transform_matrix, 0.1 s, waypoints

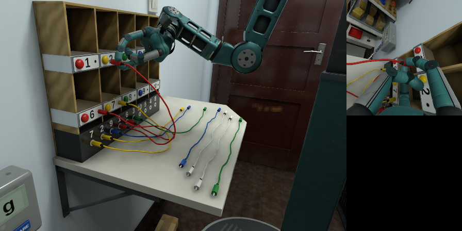R 339 374 269, 16 91 -39, 96 -4 29, 19, tips 0 30 106, 10 6 150, -10 6 150. Base. Camera -150 751 353, 60 -72 -35, -76 -65 4
matrix: -0.244 0.957 0.159 0.339 0.419 -0.044 0.907 0.374 0.874 0.288 -0.391 0.269; gripper: 0.019; thumb: 0.000 0.030 0.106; index: 0.010 0.006 0.150; middle: -0.010 0.006 0.150
base: 0.000 0.000 0.000

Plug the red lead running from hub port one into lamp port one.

matrix: -0.135 0.981 0.139 0.357 0.403 -0.074 0.912 0.384 0.905 0.179 -0.385 0.277; index: -0.010 -0.006 0.136; middle: 0.010 -0.006 0.136
base: 0.000 0.000 -0.001
